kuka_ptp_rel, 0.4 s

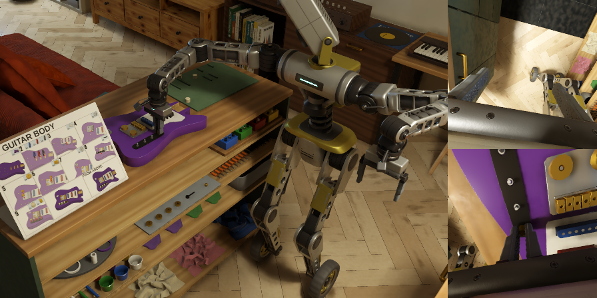R joints 80 69 -84 84 -93 86 15, 455 -439 67, 0 0 -100, 0 -100 0, 11. L joints -15 111 23 99 111 -92 17, 380 431 236, 0 0 -100, 0 -100 0, 110. Torso joints 424. Base. Camera 1570 802 1189, -63 -51 -59, -65 76 4

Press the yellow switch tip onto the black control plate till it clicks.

R: PTP_REL {A1 -0.07, A2 0.01, A3 0.04, A4 -0.08, A5 0.04, A6 -0.14, A7 -0.15}
R: GRIP(26.3)
L: PTP_REL {A1 -0.23, A2 0.13, A3 0.04, A4 -0.08, A5 0.05, A6 0.16, A7 -0.02}
